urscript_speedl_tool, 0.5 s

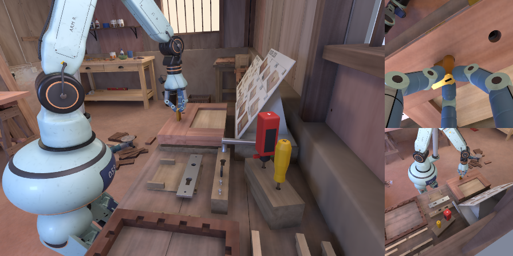R -76 297 854, 3 100 -2, 95 -2 33, 10, tips 0 -14 145, 11 7 145, -11 6 146. Base. Camera 417, -2 42 91, 100 6 0

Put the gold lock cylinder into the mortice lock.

speedl(in_tool([0.001, -0.002, 0.046, 0.00, 0.00, 0.00]), a=5)
rq_move(241)
set_thumb([0.000, 0.000, 0.000])
set_index([0.000, 0.000, 0.000])
set_middle([0.000, 0.000, 0.000])
set_base([0.000, 0.000, 0.000])
